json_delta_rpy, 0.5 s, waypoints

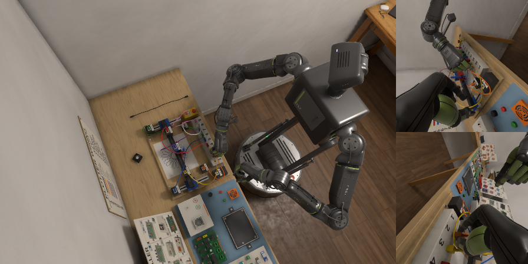R 527 -58 69, 56 4 -83, 1 100 5, 0, tips 14 38 124, 16 59 126, 7 45 62, -10 43 56, -22 42 51. L 498 115 165, 67 -1 -75, 1 100 0, 7, tips 15 -31 124, 15 -62 125, 7 -44 75, -10 -40 66, -22 -39 59. Base. Camera 823 289 1424, -19 -33 -92, -91 42 3

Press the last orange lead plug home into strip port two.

{"right": {"position": {"x": -0.3, "y": -1.2, "z": -6.1}, "rotation": {"roll": 0.7, "pitch": 0.1, "yaw": -1.0}, "thumb": {"thumb_x": 2.9, "thumb_y": 14.0, "thumb_z": -5.0}, "index": {"index_x": 1.7, "index_y": -15.4, "index_z": -5.2}, "middle": {"middle_x": -0.1, "middle_y": 0.1, "middle_z": 0.9}, "ring": {"ring_x": -0.1, "ring_y": 0.2, "ring_z": 0.0}, "little": {"little_x": 0.5, "little_y": -0.4, "little_z": 0.3}}, "left": {"position": {"x": 0.2, "y": 0.0, "z": -0.1}, "thumb": {"thumb_x": 0.3, "thumb_y": 0.7, "thumb_z": -0.2}, "index": {"index_x": -0.4, "index_y": -0.4, "index_z": 0.0}, "middle": {"middle_x": 0.0, "middle_y": 0.3, "middle_z": -0.5}, "ring": {"ring_x": -0.1, "ring_y": 0.0, "ring_z": -0.1}, "little": {"little_x": 0.2, "little_y": 0.1, "little_z": -0.6}}, "base": {"forward": 0.1, "left": 0.0, "turn_left": 0.0}}
